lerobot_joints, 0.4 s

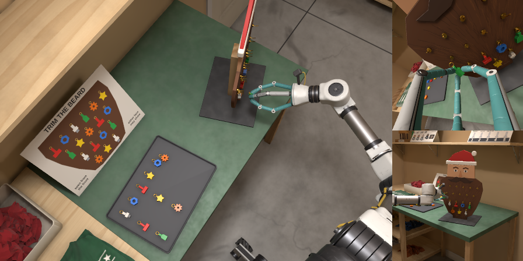R joints -11 52 15 81 -61 56 -100, 558 -450 195, 72 58 -38, -7 -48 -87, 14, tips 0 -12 198, 16 8 200, -9 5 198. Torso joints 500. Base. Camera 195 87 1415, 31 -23 -93, -66 -75 -3
{"j1.pos": -11.2, "j2.pos": 52.2, "j3.pos": 15.3, "j4.pos": 80.8, "j5.pos": -60.9, "j6.pos": 56.5, "j7.pos": -99.9, "grip.pos": 8, "thumb_x.pos": 0.0, "thumb_y.pos": -11.7, "thumb_z.pos": 198.0, "index_x.pos": 15.8, "index_y.pos": 8.0, "index_z.pos": 199.9, "middle_x.pos": -9.4, "middle_y.pos": 5.5, "middle_z.pos": 198.5, "t1.pos": 499.5, "forward.pos": 0.0, "left.pos": 0.0, "turn_left.pos": 0.0}

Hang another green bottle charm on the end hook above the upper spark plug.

{"j1.pos": -8.0, "j2.pos": 52.2, "j3.pos": 12.4, "j4.pos": 79.8, "j5.pos": -61.7, "j6.pos": 55.6, "j7.pos": -99.2, "grip.pos": 0, "thumb_x.pos": 1.0, "thumb_y.pos": -8.6, "thumb_z.pos": 197.0, "index_x.pos": -1.0, "index_y.pos": -2.0, "index_z.pos": 193.0, "middle_x.pos": -3.0, "middle_y.pos": 8.3, "middle_z.pos": 197.2, "t1.pos": 499.6, "forward.pos": 0.0, "left.pos": -0.1, "turn_left.pos": 0.0}
